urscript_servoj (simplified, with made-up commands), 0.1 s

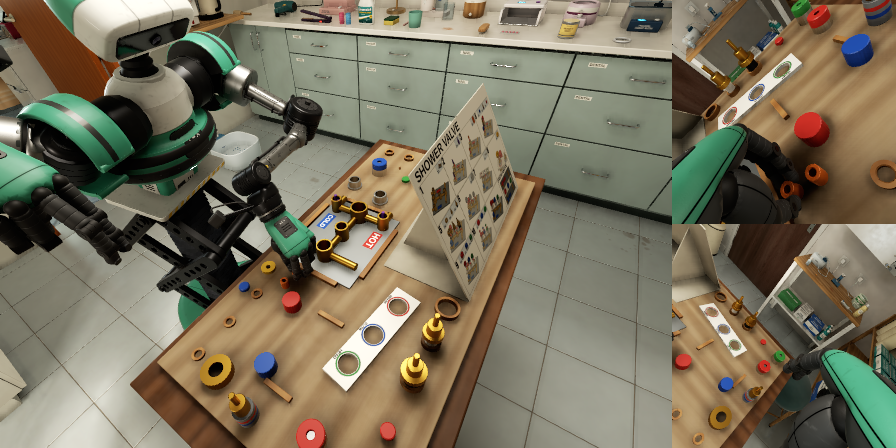R joints 58 137 -24 120 130 -63 5, 350 -411 359, 0 0 -100, 100 0 0, 96, tips 15 -12 123, 23 106 124, 6 106 125, -10 40 66, -21 39 60. L joints 76 4 -82 96 33 -81 63, 455 -171 37, 0 0 -100, -91 42 0, 10, tips 15 -32 124, 24 -57 125, 6 -58 125, -10 -40 65, -22 -39 59. Torso joints 203. Base. Camera 738 -545 604, -30 66 -69, 94 34 -8
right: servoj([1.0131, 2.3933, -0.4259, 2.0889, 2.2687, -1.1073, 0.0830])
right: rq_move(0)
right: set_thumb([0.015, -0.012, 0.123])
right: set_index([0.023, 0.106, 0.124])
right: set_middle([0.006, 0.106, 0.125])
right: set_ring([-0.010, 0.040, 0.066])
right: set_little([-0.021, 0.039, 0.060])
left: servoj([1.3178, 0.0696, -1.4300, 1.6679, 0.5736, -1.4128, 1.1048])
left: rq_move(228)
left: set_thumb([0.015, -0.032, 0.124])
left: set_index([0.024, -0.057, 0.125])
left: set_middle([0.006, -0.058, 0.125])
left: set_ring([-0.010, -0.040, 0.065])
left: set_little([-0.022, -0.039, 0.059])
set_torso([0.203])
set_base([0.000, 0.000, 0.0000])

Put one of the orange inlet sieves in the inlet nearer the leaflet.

right: set_middle([0.005, 0.106, 0.125])
left: servoj([1.3395, 0.0760, -1.4009, 1.6855, 0.6064, -1.4313, 1.0746])
left: rq_move(255)
left: set_thumb([0.016, -0.041, 0.122])
left: set_index([0.023, -0.053, 0.124])
left: set_middle([0.006, -0.054, 0.123])
left: set_ring([-0.010, -0.040, 0.062])
left: set_little([-0.021, -0.039, 0.056])
set_base([0.000, 0.000, -0.0001])
